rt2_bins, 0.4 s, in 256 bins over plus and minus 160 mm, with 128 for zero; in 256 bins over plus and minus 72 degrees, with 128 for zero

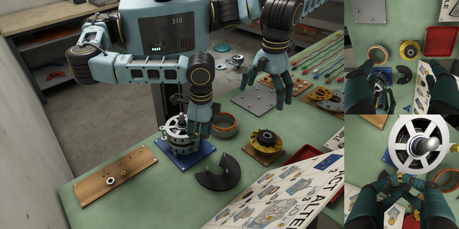R 451 49 122, 0 0 -100, -87 50 0, 6, tips 19 -14 129, 19 8 128, -19 5 127, -19 -4 127. L 423 240 221, 0 0 -100, 87 49 0, 110, tips 19 63 131, 19 -63 131, -19 -63 131, -19 63 132. Base. Camera 917 -51 611, -76 3 -65, 11 99 -9

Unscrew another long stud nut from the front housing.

0 117 127 128 128 128 205 255 128 128 128 128 128 128 128 128 128 128 128 128 128 128 128 128 128 128 4 128 128 128 128 128 128 128 128 128 128 128 128 128 128 128
